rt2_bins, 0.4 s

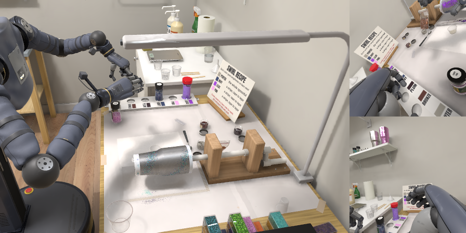R 512 4 238, 33 81 -48, 85 -3 52, 72, tips 15 4 124, 22 90 125, 4 90 125, -13 90 122, -27 90 109. L 485 218 154, 2 -4 -100, -91 41 -3, 40, tips 15 -9 116, 15 -85 117, 6 -44 75, -10 -40 66, -21 -39 60. Base. Camera 479 -1081 811, 17 81 -56, 98 -19 3

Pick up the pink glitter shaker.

0 128 128 128 128 128 128 64 128 128 128 128 128 128 128 128 128 128 128 128 128 128 128 106 62 111 134 130 133 149 128 128 128 128 128 128 128 128 128 128 128 128 128 128 128 128 128 128
